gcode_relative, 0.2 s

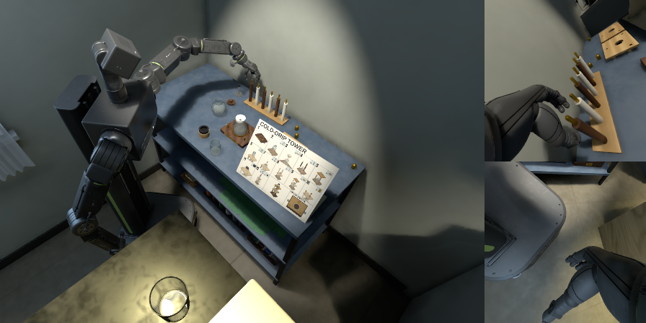R -49 -298 439, -62 8 -78, 78 0 -62, 81, tips 13 -10 103, 18 89 104, 3 90 105, -11 90 102, -24 88 86. L 512 627 947, 10 -2 -99, -99 12 -10, 45, tips 13 -10 105, 20 -68 106, 5 -68 106, -8 -34 55, -18 -33 50. Base. Camera 558 -795 1952, -3 63 -78, 99 10 4

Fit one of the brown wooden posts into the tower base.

T2 G91 G1 X0.1 Y0.0 Z-21.4 A0.0 B0.0 C0.0 S35.6
T2 M100 (thumb) 0.0 0.2 0.0
T2 M100 (index) 0.2 2.0 0.0
T2 M100 (middle) 0.0 1.1 0.1
